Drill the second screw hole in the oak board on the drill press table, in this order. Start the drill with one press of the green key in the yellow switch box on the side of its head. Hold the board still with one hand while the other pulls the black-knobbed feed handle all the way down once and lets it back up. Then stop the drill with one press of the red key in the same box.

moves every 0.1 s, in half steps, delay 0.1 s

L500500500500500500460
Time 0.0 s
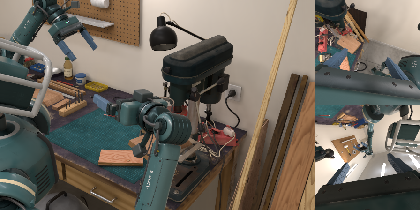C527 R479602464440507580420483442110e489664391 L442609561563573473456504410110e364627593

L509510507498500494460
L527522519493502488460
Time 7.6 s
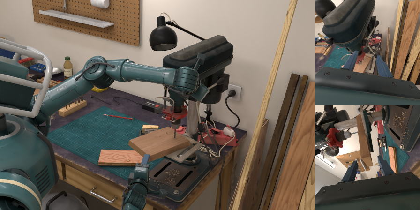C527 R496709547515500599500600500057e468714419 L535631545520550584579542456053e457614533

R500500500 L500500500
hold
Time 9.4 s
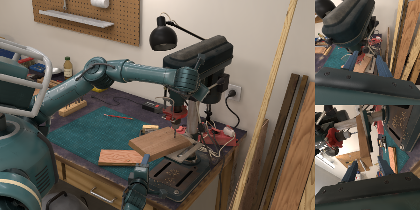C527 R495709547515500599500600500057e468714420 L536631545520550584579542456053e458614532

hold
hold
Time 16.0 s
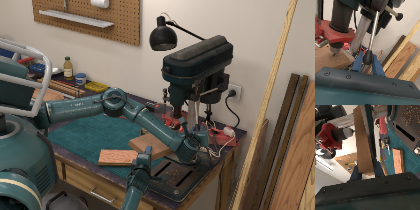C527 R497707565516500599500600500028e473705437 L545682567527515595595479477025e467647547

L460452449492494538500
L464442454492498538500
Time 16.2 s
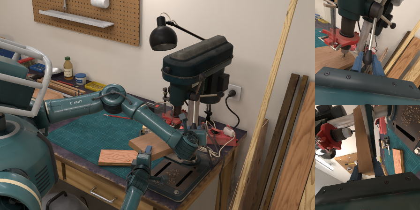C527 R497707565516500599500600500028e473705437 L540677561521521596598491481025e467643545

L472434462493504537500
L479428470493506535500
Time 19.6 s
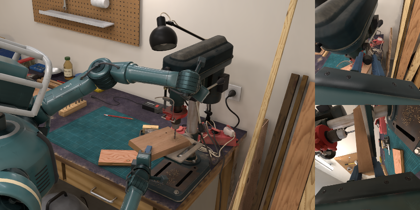C527 R497707565516500599500600500028e473705436 L537638558519549585580543457025e459620543

hold
hold
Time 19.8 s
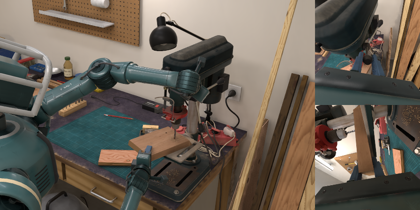C527 R497707565516500599500600500028e473705436 L537638558519549585580543457025e459620543

hold
hold
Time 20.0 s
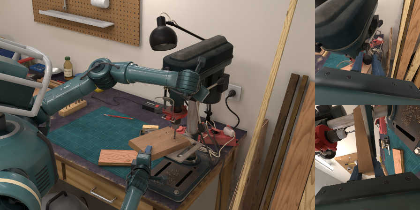C527 R497707565516500599500600500028e473705436 L537638558519549585580543457025e459620543

hold
hold
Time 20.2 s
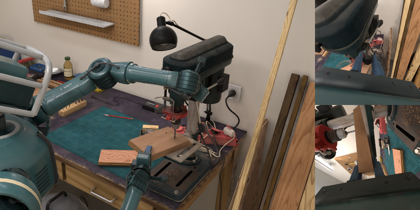C527 R497707565516500599500600500028e473705436 L537638558519549585580543457025e459620543

hold
hold
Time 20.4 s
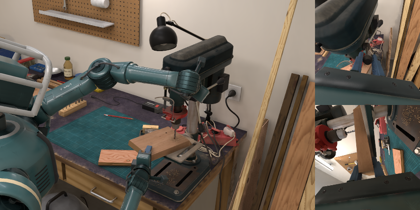C527 R497707565516500599500600500028e473705436 L537638558519549585580543457025e459620543

hold
hold
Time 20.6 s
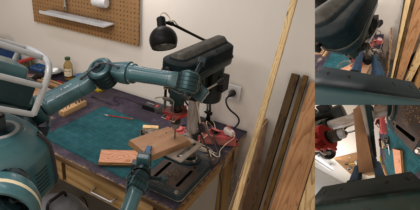C527 R497708565516500599500600500028e473705436 L537638558519549585580543457025e459620543

hold
hold
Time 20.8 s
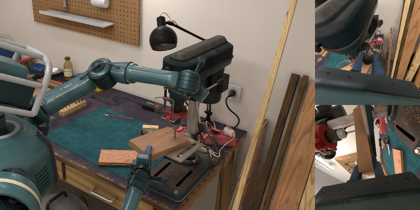C527 R497708565516500599500600500028e473705436 L537638558519549585580543457025e459620543

hold
hold
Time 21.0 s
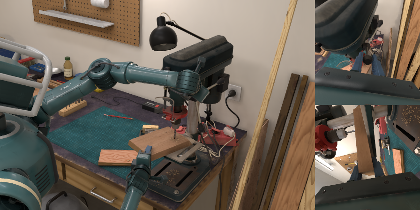C527 R497708565516500599500600500028e473705436 L537638558519549585580543457025e459620543

R500500500500500500540 L503498497499500498527
R500500500500500500540
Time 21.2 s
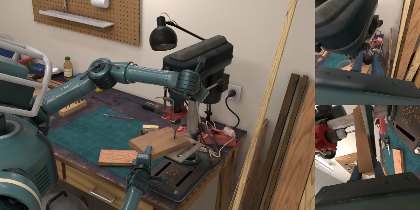C527 R497707565516500599500600500028e473705436 L537638558520550585580542457027e459619543

R500500500500500500540
R500500500500500500535
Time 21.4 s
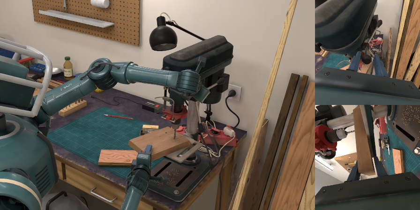C527 R497708565516500599500600500041e473705437 L538638557520550585580542457041e459619543

hold
hold
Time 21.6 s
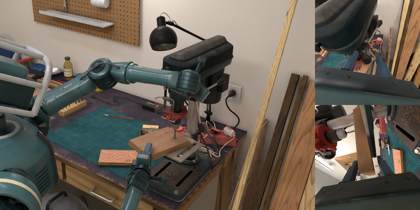C527 R497708565516500599500600500059e473705437 L538638557520550585580542457052e459619543

hold
hold
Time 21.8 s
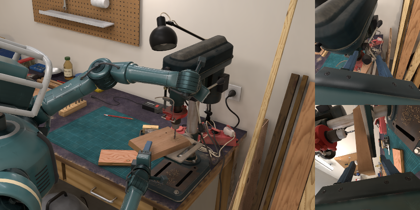C527 R497708565516500599500600500072e473705437 L538638557520549585580542457052e459619543

hold
L497492486
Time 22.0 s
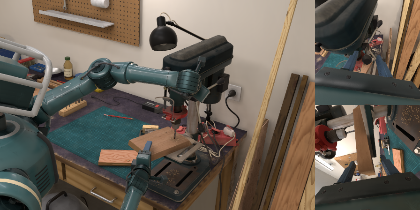C527 R497708565516500599500600500072e473705437 L538638557520549585580542457052e459619543

L491480467
R498500490 L476468447499504498500
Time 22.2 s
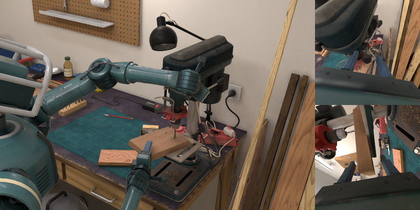C527 R497708565516500599500600500072e473705437 L537637556520550585580542457052e459619543

R494500474 L461460436499506498500e473456487
R492502460 L442466452499512496500e457446522
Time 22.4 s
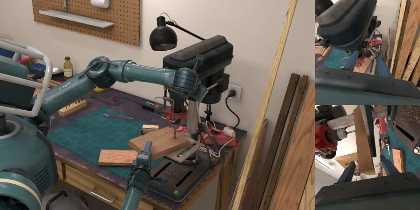C527 R497708564516500599500600500072e472706436 L535634550522550584579541455052e458617541

R492500447 L427478480496518495500
R490500444 L418494511493522492500
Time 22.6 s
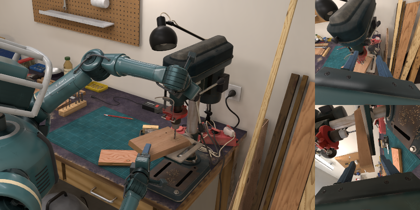C527 R496708559516500599500600500072e469711433 L528630545527549583578540451052e454611542

R489500440 L415502530491526489500
R488500438 L418506537493528488500
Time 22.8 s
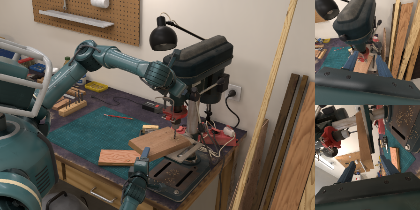C527 R495708553516500599500600500072e466715428 L520630547535550579574536444052e447607552

R489500435 L425510545493530488500
R489500440500498500500 L431512549493532488500
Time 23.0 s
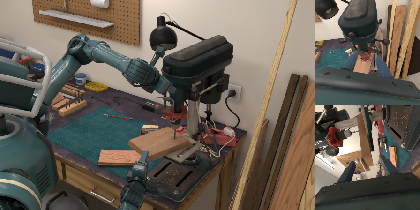C527 R494708544516500599500600500072e463719418 L509631552549550572568530433052e434607570

R490498448 L435514552492532486500
R491500456 L439512553492530486500
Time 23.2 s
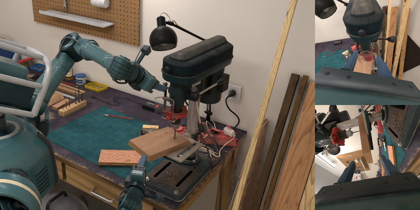C527 R493708538515500599500600500072e462719413 L503632557559549564561525424052e424611582

R494500464 L443514557491530489500
R495498476 L456514567493530488500e390586581
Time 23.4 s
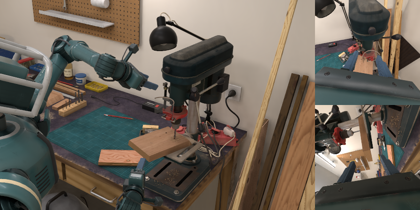C527 R492708534515500599500600500072e462719408 L497634563568548555553520417052e413618591

L472516580493530488500e388602571
L486516590493530488500
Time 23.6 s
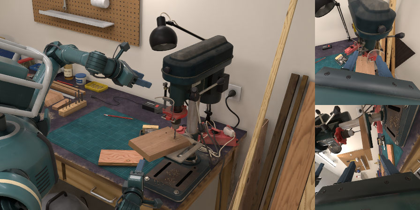C527 R492707533515500599500600500072e461719407 L494635569574547548546517413052e407623596

L496516592493528488500
L503516594493526488500
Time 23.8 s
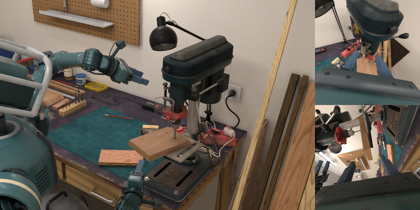C527 R492708533515500599500600500072e461719407 L493637581582544536535512407052e392641603

L510514593496526489500
L522514592496524489500
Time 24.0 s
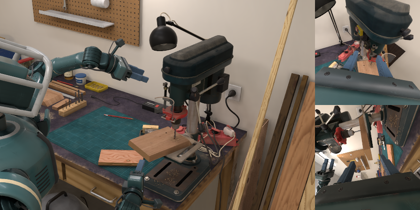C527 R492708533515500599500600500072e461719407 L493638588586542529528509404052e388646604

L540514588496518491500
R502500499 L554514575498512494500
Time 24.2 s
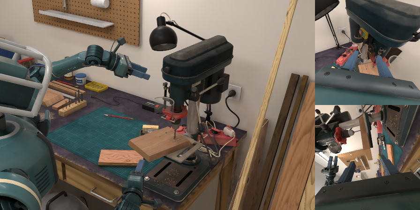C527 R492708533515500599500600500072e462719407 L496640598589539521520506402052e383652604

L559510560499508496500
L552506548
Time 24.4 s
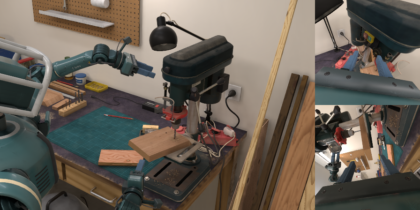C527 R492707533515500599500600500072e462719407 L502642605591538517517505402052e383652604

L543506537499502498500
L529504523
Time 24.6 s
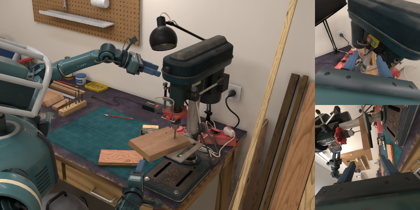C527 R492708533515500599500600500072e462719407 L508642611591538516515505401052e387649604

L515502509500502500500
hold
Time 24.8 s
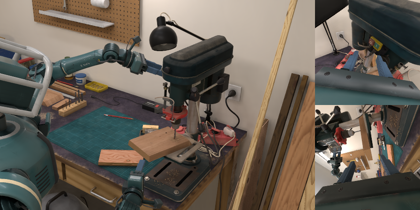C527 R492708533515500599500600500072e462719407 L510643612591537516515505401052e388649604

hold
hold
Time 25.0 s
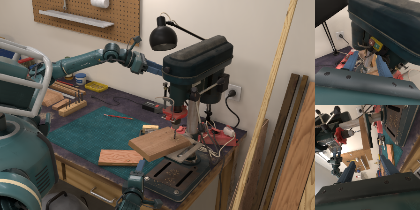C527 R492707533515500599500600500072e462719407 L510643612591538515514505401052e389649604

hold
L507500501500500500460
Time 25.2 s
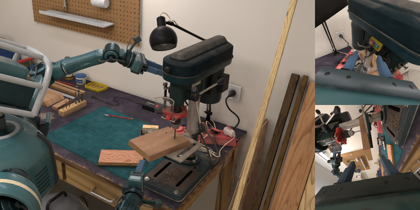C527 R492708533515500599500600500072e462719407 L510643612591538515514505401052e389649604

L515500505500500500460
L523502508500500500460
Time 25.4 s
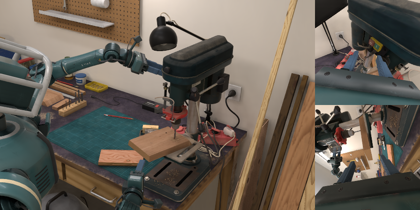C527 R492707533515500599500600500072e462719407 L511642613592537515514505401043e390648604

L528504510500500500460e516482498
L530502511500500500466e523478497
